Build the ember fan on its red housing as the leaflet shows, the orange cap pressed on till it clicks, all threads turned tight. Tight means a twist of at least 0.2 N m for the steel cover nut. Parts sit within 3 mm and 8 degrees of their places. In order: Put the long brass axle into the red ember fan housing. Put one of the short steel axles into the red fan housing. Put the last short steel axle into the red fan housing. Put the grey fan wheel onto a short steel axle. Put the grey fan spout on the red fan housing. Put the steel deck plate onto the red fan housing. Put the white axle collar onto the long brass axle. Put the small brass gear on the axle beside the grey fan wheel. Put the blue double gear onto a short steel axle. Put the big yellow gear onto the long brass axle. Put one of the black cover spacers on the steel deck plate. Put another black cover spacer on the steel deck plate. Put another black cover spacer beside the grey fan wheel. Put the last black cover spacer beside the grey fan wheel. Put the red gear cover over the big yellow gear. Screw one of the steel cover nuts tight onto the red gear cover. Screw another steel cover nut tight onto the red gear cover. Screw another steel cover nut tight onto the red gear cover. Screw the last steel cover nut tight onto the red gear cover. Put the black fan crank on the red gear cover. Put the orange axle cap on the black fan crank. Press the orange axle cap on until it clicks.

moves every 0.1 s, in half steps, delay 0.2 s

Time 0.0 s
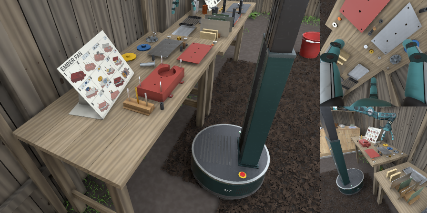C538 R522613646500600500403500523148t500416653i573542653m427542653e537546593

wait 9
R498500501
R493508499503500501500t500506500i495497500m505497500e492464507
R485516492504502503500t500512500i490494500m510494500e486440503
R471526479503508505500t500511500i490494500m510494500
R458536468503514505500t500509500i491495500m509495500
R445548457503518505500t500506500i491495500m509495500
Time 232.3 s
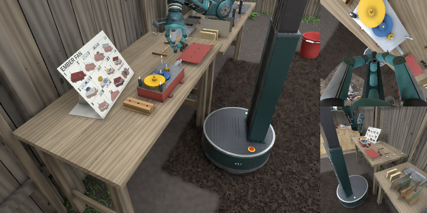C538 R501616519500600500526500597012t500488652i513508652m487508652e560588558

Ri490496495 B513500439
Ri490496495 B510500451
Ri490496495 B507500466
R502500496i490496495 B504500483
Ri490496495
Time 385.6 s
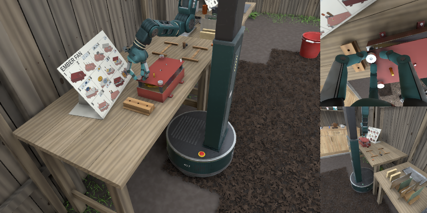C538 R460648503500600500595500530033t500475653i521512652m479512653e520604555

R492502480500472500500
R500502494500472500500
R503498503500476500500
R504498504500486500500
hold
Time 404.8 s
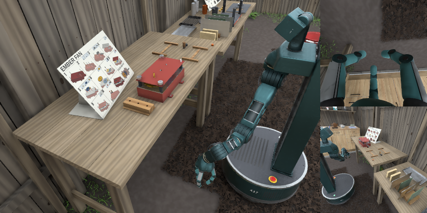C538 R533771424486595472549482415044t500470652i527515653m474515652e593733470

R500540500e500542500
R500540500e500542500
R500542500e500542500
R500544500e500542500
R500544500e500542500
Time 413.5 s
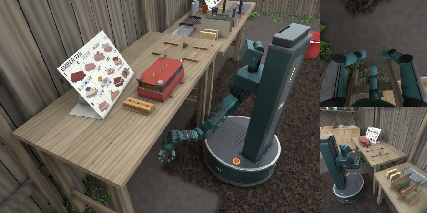C538 R480815501478595477519481404044t500470652i527515653m474515652e552777526

hold
B500500500
B503500500
B504500500
B505500500
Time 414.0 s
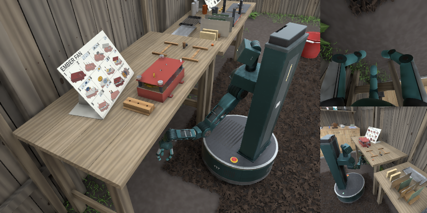C538 R479815502478595478519482404044t500470652i527515653m474515652e551777527

B506500500
B507500500
B507500500
B508500500
B509500500
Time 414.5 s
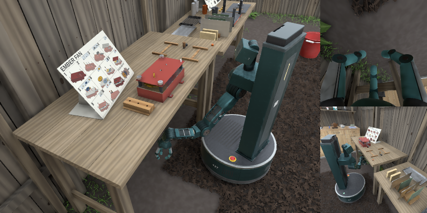C538 R477815505478595478519482404044t500470652i527515653m474515652e549777529

B509500500
B509500500
B510500500
B511500500
B511500500
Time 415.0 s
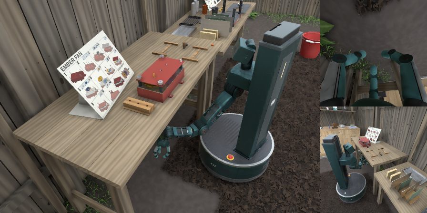C538 R474815508478595478519482404044t500470652i527515653m474515652e545777533

B511500500
B511500500
B511500500
B511500500
B511500500
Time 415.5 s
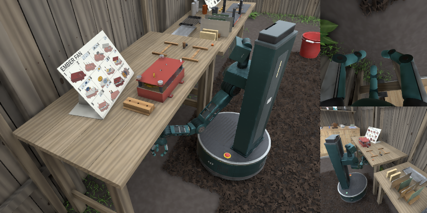C538 R470815512478595478519482404044t500470652i527515653m474515652e541777537

B510500500
B510500500
B510500500
B510500500
B509500500
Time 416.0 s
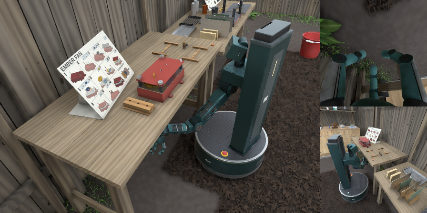C538 R466815517478595478519482404044t500470652i527515653m474515652e537777541

B508500500
B507500500
B507500500
B506500500
B505500500
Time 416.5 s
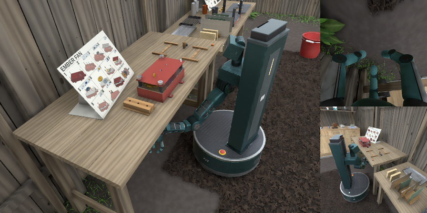C538 R463815520478595478519482404044t500470652i527515653m474515652e535777544

B504500500
B504500500
hold
B502500500
hold
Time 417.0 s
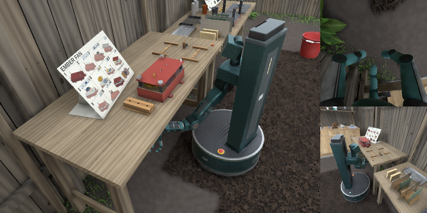C538 R461815521478595478519482404044t500470652i527515653m474515652e533777546

hold
hold
hold
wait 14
R507500492502498498500t500499500m499501500
R515502483505494497500
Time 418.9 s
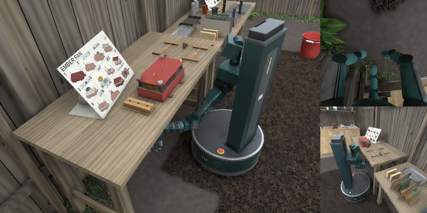C538 R461815521478595478519482404044t500470652i527515653m474515652e533777546

R527502465509490494500
R540504450510484492500
R553506433512480491500
R563508421512476491500
R568508416512474491500
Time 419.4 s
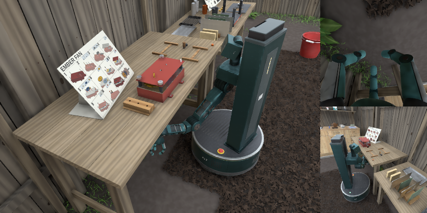C538 R470816511486598483529488405046t500469652i527515653m473516652e536776539

R570508415509474494500
R572506417505474495500
R574504418503474497500
R574502418502474498500
R577502420500476498500
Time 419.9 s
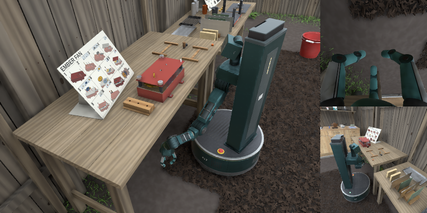C538 R489818489494599489550493414046t500469652i527515653m473516652e545775527

R577498422496478499500
R580496423494478499500
R580494427492478500500
R581492429490480500500
R581490431486480501500
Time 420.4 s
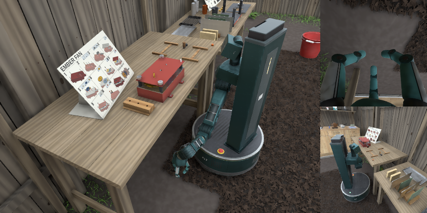C538 R510818468497599485567490426046t500469652i527515653m473516652e556775519

R580490434484480501500
R569492442484484501500
R557494451486488501500
R540496467488490501500
R524498480492494502500
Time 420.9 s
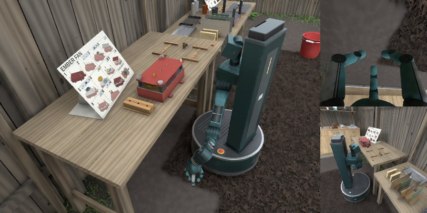C538 R529815451499596472578483439046t500469652i527515653m473516652e566777516

R512498491496498501500
hold
R500500500
hold
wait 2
R500498500
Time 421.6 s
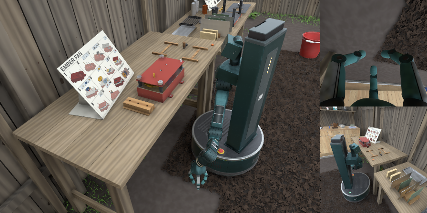C538 R533815449499595469580481442046t500469652i527515653m473516652e568777516

R500494500
R500486500e500486500
R500480500e500478500
R500474500e500472502
R500470500e500468502
R500462500e500460500
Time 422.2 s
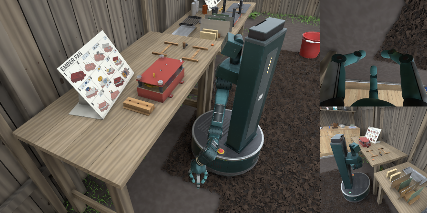C538 R533811449499595469580481442046t500469652i527515653m473516652e568773516

R500456500e500456500
R500450500e500454498
R500444500e498454498
R500452500e500456498
R500456500e500458500
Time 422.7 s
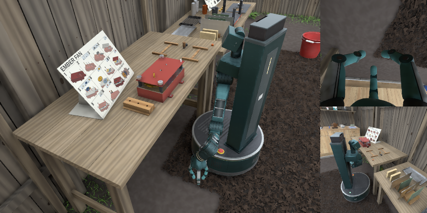C538 R533798449499595468579481442046t500469652i527515653m473516652e568762515

R500458500e500458500
R500458500e500458500
R500458500e500458500
R500460500e500460500
R500462500e500460500
